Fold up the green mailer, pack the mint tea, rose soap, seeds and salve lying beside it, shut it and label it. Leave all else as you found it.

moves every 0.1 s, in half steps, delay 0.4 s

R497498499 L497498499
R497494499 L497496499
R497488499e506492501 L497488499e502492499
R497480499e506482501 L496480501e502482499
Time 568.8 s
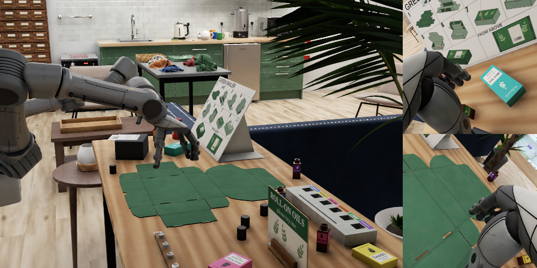C515 R477604578500600500578500562104t509490633i525612635m507613635r489613631e389535512 L449605710500600500422500437104t509510633i525388635m507387635r489387631e360589741

R497472499e506474501 L496472501e502474499
R496464501e506468501 L498464501e502468499
R498456501e506462501 L498456501e503460498
R498448501e504458502 L497450499e503456498
R497448499e504458502 L497448499e503456498
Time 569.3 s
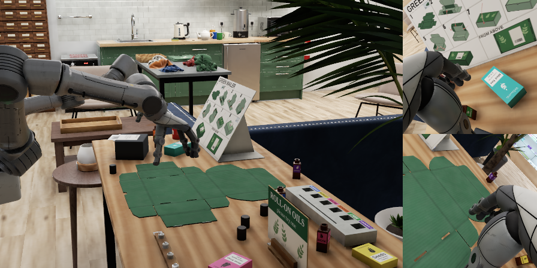C515 R477600578500600500578500562104t509490633i525612635m507613635r489613631e389531512 L449601710500600500422500437104t509510633i525388635m507387635r489387631e360585741

R496454501e504460499 L497454499e502458499
R496456501e506460501 L496456501e502460499
R497456499e506460501 L497458502e502460499
R497456499e506460501 L498458501e502460499
R497460499e506460501 L497460499e502462499
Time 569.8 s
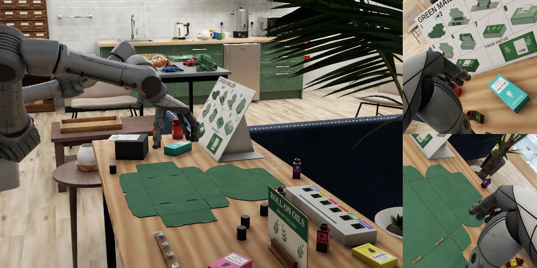C515 R477587578500600500578500562104t509490633i525612635m507613635r489613631e389520512 L449589710500600500422500437104t509510633i525388635m507387635r489387631e360573740

R497458499e506460501 L497458499e502460499
R496458501e506460501 L496458501e502460499
R496456501e506460501 L496456501e502460499
R497458499e507460500 L498458501e502462499
R497456499e507460500 L498458501e502460499
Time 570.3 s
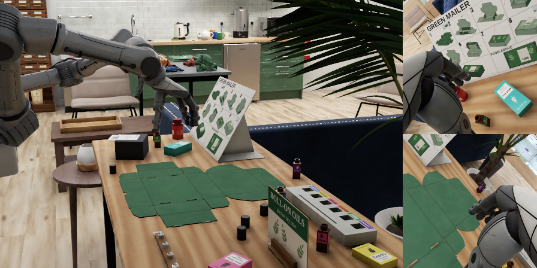C515 R477576578500600500578500562104t509490633i525612635m507613635r489613631e389509513 L449577710500600500422500437104t509510633i525388635m507387635r489387631e360561741

R497454499e506458501 L497456499e502458499
R497454499e506458501 L496454501e502458499
R496454501e506458501 L496454501e502458499
R497456502e506458501 L496454501e502458499
R498456501e506460501 L497456499e503460498
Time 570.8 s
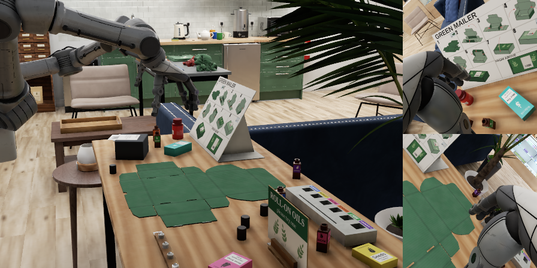C515 R477564578500600500578500562104t509490633i525612635m507613635r489613631e389497512 L449566710500600500422500437104t509510633i525388635m507387635r489387631e360550741

R497458499e506462501 L497458499e503460498
R496458501e506462501 L497460499e502462499
R496460501e507462500 L496460501e502462499
R497458499e507460500 L496458501e502460499
R497456499e506460501 L497456502e502460499
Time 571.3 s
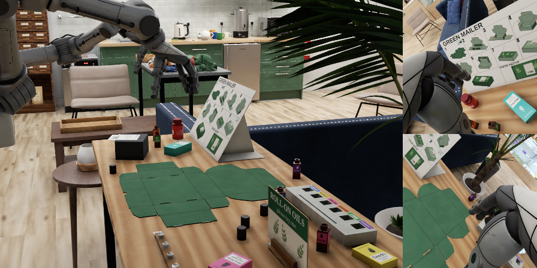C515 R477552578500600500578500562104t509490633i525612635m507613635r489613631e389485513 L449554710500600500422500437104t509510633i525388635m507387635r489387631e360538740

R496456501e506462501 L497458499e503460498
R496458501e506462501 L497460499e503462498
R497464499e507462500 L497464499e502464499
R497472499e510464501 L496472501e500470500
R496482501e510476501 L496480501e500480500
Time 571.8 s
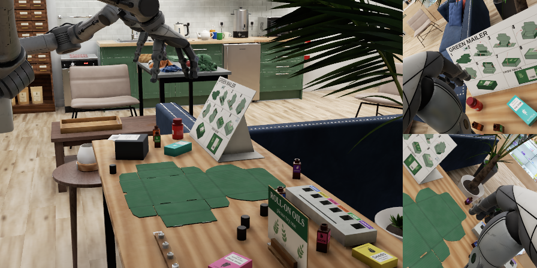C515 R477541578500600500578500562104t509490633i525612635m507613635r489613631e389474512 L449543710500600500422500437104t509510633i525388635m507387635r489387631e360527741

R496490501
hold
hold
hold
hold
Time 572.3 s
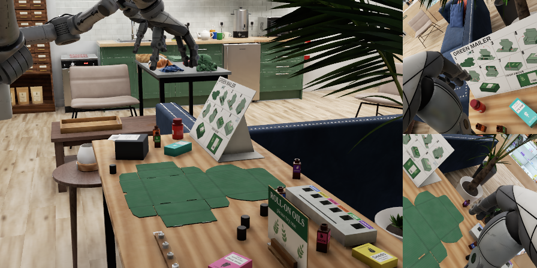C515 R477535578500600500578500562104t509490633i525612635m507613635r489613631e389466512 L449537710500600500422500437104t509510633i525388635m507387635r489387631e360520741

B500499498
B498492489
B495481474
R501500490 B491470458
B489461446
B487455438
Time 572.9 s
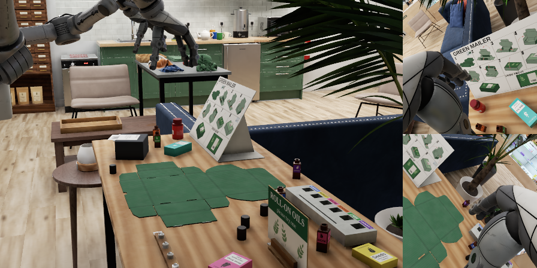C515 R477535577500600500579500562104t509490633i525612635m507613635r489613631e388467510 L450537710500600500422500438104t509510633i525388635m507387635r489387631e362520739

B485452433
B485453434
B487457439
B489464448
L497498509 B492473461
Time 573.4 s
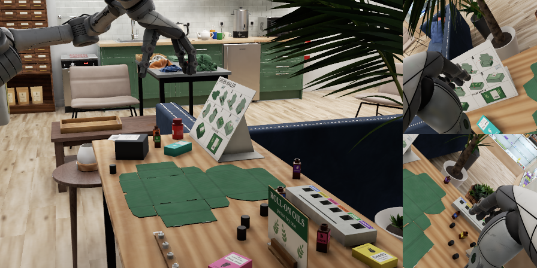C515 R475535526499600500589500546104t509490633i525612635m507613635r489613631e373467475 L473537661500600500411500454104t509510633i525388635m506387635r489387631e395520704

B496483477
hold
hold
hold
hold
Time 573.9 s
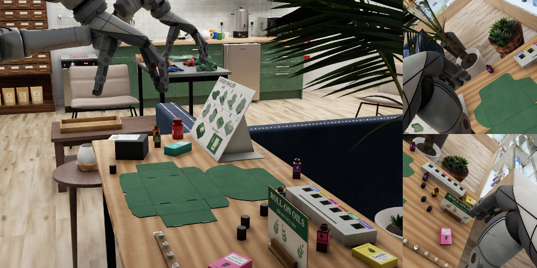C515 R461535477500600501596500528104t509490633i525612635m507613635r489613631e355466450 L486536610500600501404500472104t509510633i525388635m507387635r489387631e415520672

hold
hold
hold
hold
hold
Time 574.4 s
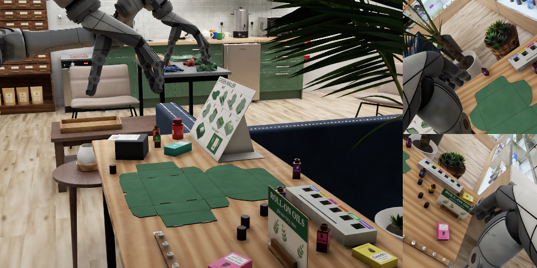C515 R461535477500600500596500527104t509490633i525612635m507613635r489613631e355467449 L486537610500600500404500472104t509510633i525388635m506387635r489387631e416520672

hold
hold
Li498500500m499513500r500505501
Li495500500m498542489r499529498
Li493500500m499560463r499563474
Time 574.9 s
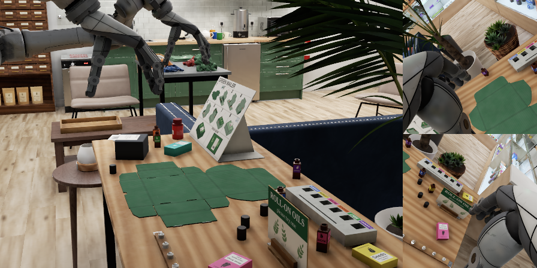C515 R461535476500600500596500527104t509490633i525612635m507613635r489613631e355467449 L486537610500600500404500472104t509510633i525388635m506387635r489387631e416520672

Li494500500m501547449r501561447
Lm502521460r505532448
Lm501504481r502507471
Lr500502491
Lr500500495
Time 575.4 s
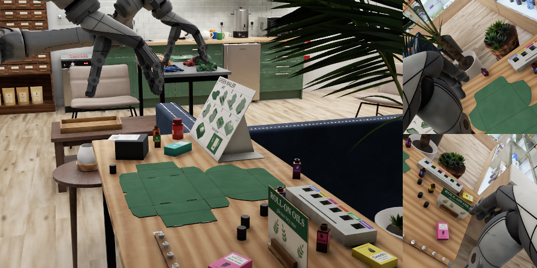C515 R461535476500600500596500527104t509490633i525612635m507613635r489613631e355467449 L486537609500600500404500472078t509510633i519388635m505443610r484440617e416520672

hold
Ri498500500m499490500r500496501
Ri495500500m498463491r499475498
Ri493500500m499442467r499439478
Ri494500499m501451451r500438450
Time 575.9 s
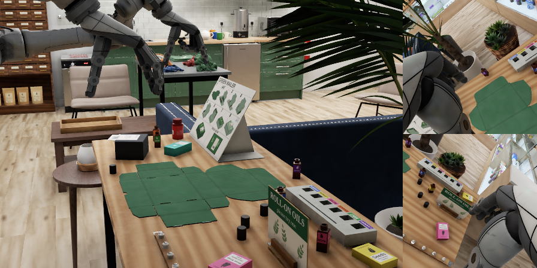C515 R461535476500600500596500527104t509490633i525612635m507613635r489613631e355467449 L486537609500600500404500472073t509510633i517388634m506453581r490457573e416520672

Rm501475461r502464446
Rm501494483r502491465
Rm501499496
Rm500499495r500500496
hold
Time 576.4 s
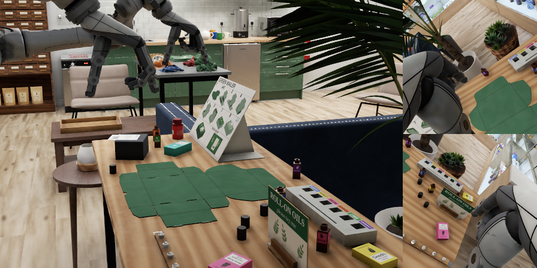C515 R461535476500600500596500527074t509490633i518609635m506550594r488545595e355467449 L486537609500600500404500472073t509510633i517388634m506453581r489456572e416520672

hold
R499500503
R504504507503498498500
R512512514506496494500
R522520522509494492500
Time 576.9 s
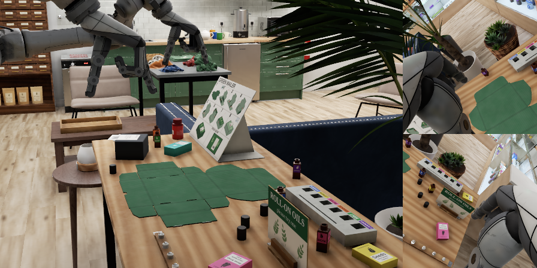C515 R461535476500600500596500527071t509490633i517608636m506547581r489543572e355467449 L486537609500600500404500472073t509510633i517388634m506453581r489456572e416520672

R529526529511492491500
R533534535514492488500e543536474
R539540544517492486500e548544470
R545544552519492482500e556556465
R547546560521492481500
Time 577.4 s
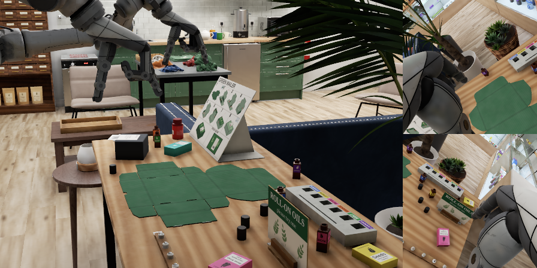C515 R466539480504600506595495531071t509490633i517608636m506547581r489543572e360472445 L486536609500600500404500472073t509510633i517388634m506453581r489456572e416520672

R550550567523494480500
R550556577523496480500
R547558584524498482500
R544560591525502480500
R540562599524506482500
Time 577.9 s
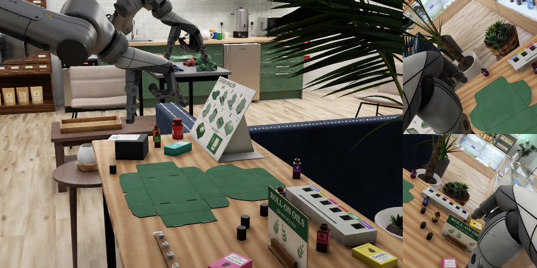C515 R479551494517596523590476536071t509490633i517608636m506547581r489543572e375487436 L486536609500600500404500472073t509510633i517388634m506453581r489456572e416520672

R531566604522508485500e588618506
R524566611518508488500e590624519
R513572612516512492500e587626533
R503572619516514494500
R489570620511514498500
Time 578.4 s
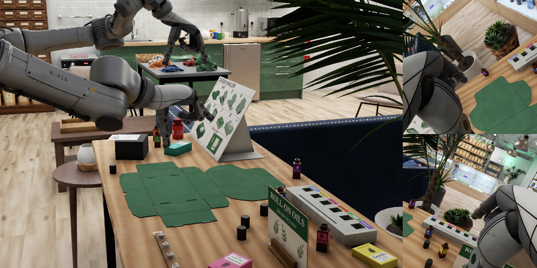C515 R493567519532585543585454527071t509490633i517608636m506547581r489543572e397514434 L486537609500600500404500472073t509510633i517388634m506453581r489456572e416520672

R475570620504512502500
R462570622502510506500e565614579
R451566620498510508500e557614592
R438562616492508510500e550604599
R426554612488504511500
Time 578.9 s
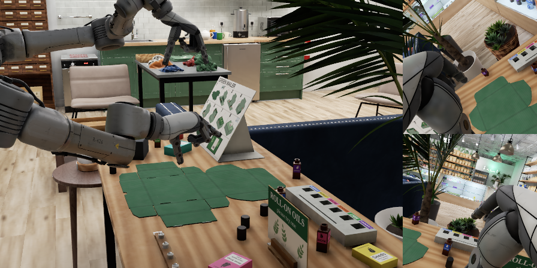C515 R495587550540577550585449512071t509490633i517608636m506547581r489543572e419546447 L486537609500600500404500472073t509510633i517388634m506453581r489456572e416520672

R417546606486502512500
R412540598485500513500
R408532589483498511500
R408526579482496510500e509558600
R410518567482494510500e503550594
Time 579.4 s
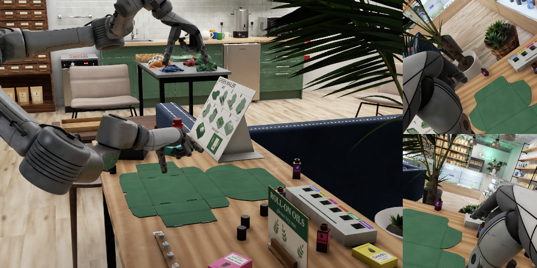C515 R480605581535583543590457508071t509490633i517608636m506547581r489543572e431573473 L486537609500600500404500472073t509510633i517388634m506453581r489456572e416520672

R414512558482494510500
R421508548483492507500
R430504540484492506500
R441500530489494505500
R451500523491494504500
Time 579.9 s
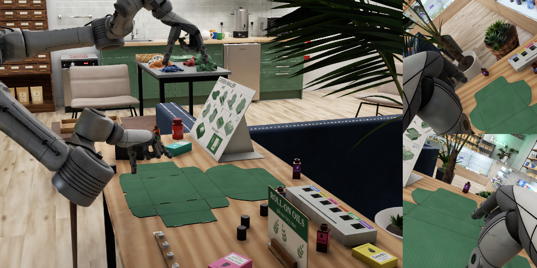C515 R455613603526592530593468517071t509490633i517608636m506547581r489543572e434588500 L486537609500600500404500472073t509510633i517388634m506453581r489456572e416520671

R461498517491494501500
R473498511494496502500
hold
R496498501e495506503
hold
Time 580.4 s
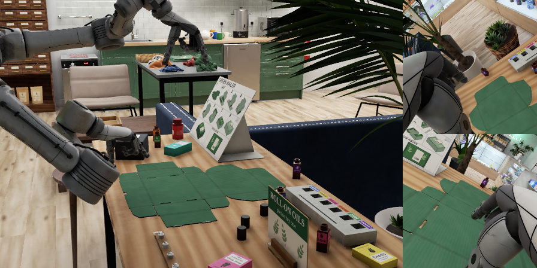C515 R438614611520596520593475526071t509490633i517608636m506547581r489543572e433592514 L486537609500600500404500472073t509510633i517388634m506453581r489456572e416520671

hold
hold
hold
hold
R497498499
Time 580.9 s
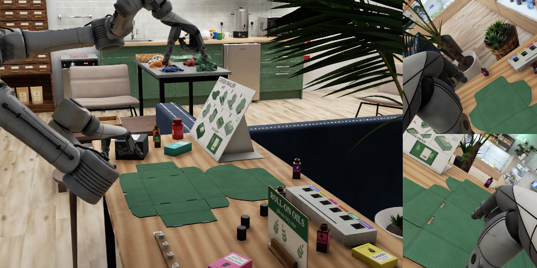C515 R436614612519596519593476528071t509490633i517608636m506547581r489543572e432593516 L486537609500600500404500472073t509510633i517388634m506453581r489456572e416520671

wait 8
R497536499t501505501i499500500 L493528507500516500500t501495501i500507501
R497568499497500499500t501508501i499497500e482518483 L490558514500530500500t501493501i499509501
R498552501t502510501i500494500e488510489 L489570519500534500500i500508501
Rt501510500i500491500e497502495 L489570519500536500500t501496500
Rt501510499i500491499 L488570518498536501500t501497500
Rt502509496i500491496 L488568518497536499500t500499500i500503500
R497498499t502509493i500491493 L490568517499536498500t500490501i500512501m500500497r500500498
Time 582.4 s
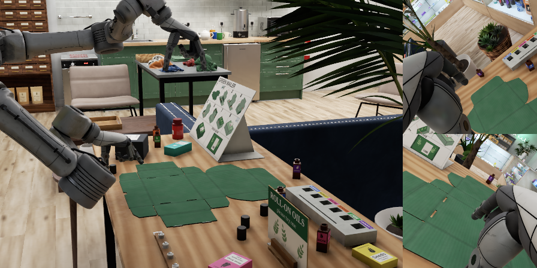C515 R436623612519596518593476528063t510496634i516605636m506547581r489543572e430596514 L485545611500600501401500487064t510504634i516396635m506453581r489456572e413528679

Rt502509491i500491491 L490568517500536500500t500499500i499500500m500500499r499500500
Rt502507493i500493493 L488568515498534501500r500500501
Ri500496495 L488568518498534501500i500493499r500500501
Rt500502497i500497497 L488568518500536500500m500500501
L490568517499536498500
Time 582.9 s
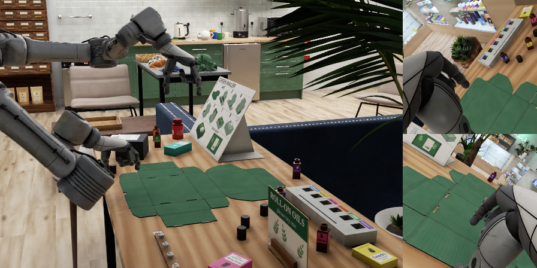C515 R436624612519596518593476528039t513513629i516588630m506547581r489543572e429596514 L483564616500600501402500521052t511497635i517405636m506453579r489456570e405542690

Rt500501499 L490568517497534499500
Rt499500503i500498500m500500499 L490566517498534501500
Rt500506502i501492499m500500497r500500498 L490566517500536500500e483518511
Rt500501500i500499500m501500500r500500499 L491568516500536500500
Rt500501498i499503500m500500501r501500500 L491568516500534500500
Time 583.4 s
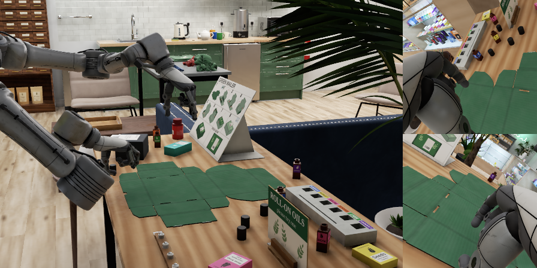C515 R436624612519596518593476528030t514518622i516582623m506547581r489543572e429596514 L480584621500600500415500553058t510500634i516398635m506453580r489456572e397552696

Rr500500501 L488568515500534500500
Ri500502500 L488572515500534500500
L490578514500532500500
L494580509500522500500
L496576505500510500500
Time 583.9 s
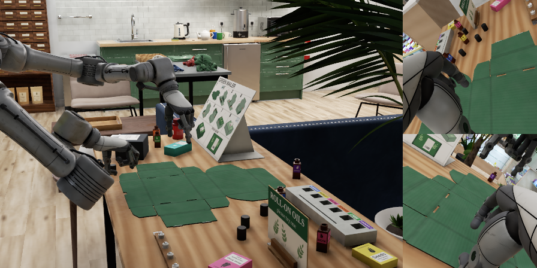C515 R436624612519596518593476528027t515520623i517580623m507547580r490543571e429596514 L478603626500600500438500578058t510500634i516398635m506453580r489456572e393558698

L496546501
L497514499
hold
hold
hold
